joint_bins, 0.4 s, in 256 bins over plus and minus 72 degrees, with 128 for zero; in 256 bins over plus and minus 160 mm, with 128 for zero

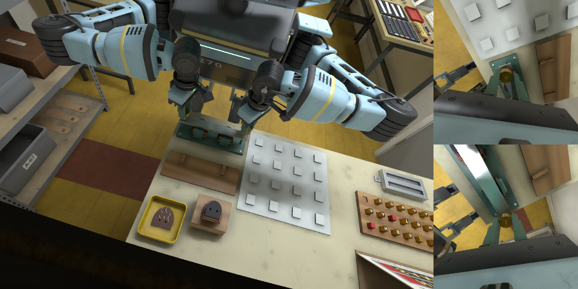R joints 128 27 -84 130 -81 93 -152, 344 -73 100, 0 0 -100, 97 -26 0, 26. L joints 131 41 -87 136 101 -92 154, 343 141 100, 0 2 -100, 84 -54 -1, 25. Torso joints 327. Base. Camera 794 61 650, -55 0 -84, -23 96 15

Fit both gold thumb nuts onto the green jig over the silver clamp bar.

127 128 128 128 127 128 128 36 127 128 127 128 127 128 129 36 128 128 128 128
